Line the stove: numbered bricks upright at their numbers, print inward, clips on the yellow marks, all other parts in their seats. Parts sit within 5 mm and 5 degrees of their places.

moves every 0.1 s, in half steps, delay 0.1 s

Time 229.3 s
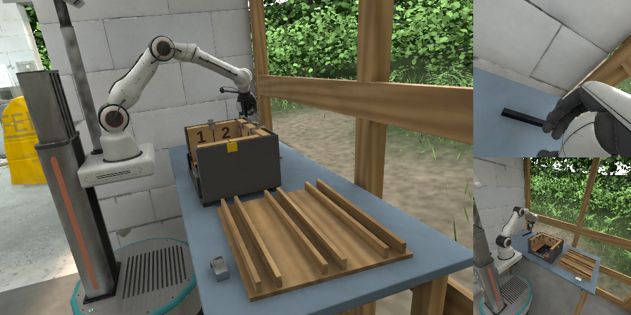C519 R501592663497600498500502600027t522542677i533590678m509590678r486557594l470556584e423486587

R498558589505464497500
R498542564505474497500
R501520533505486497500
R500506510
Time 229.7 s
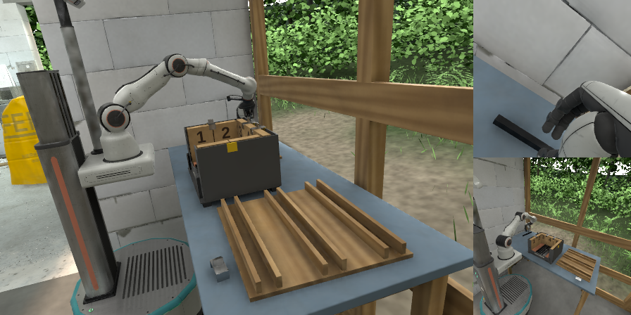C519 R500602678499600498479501598026t522543677i533590678m509590678r486557594l470556584e430501597

hold
R501498496502502500500
hold
hold
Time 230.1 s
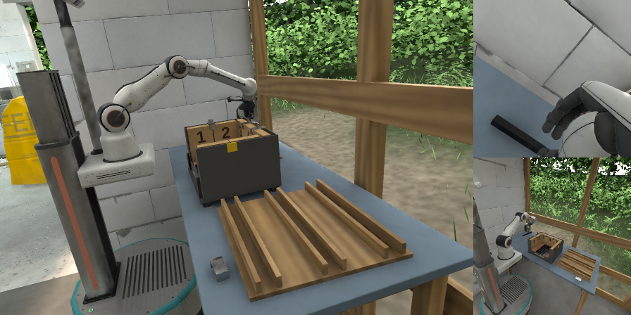C519 R501602678499600499480500598026t522543677i533590678m509590678r486557594l470556584e430501597

R498508498
R498522500502500500500
R498534500
R498536498t500503500i500498500m500497500
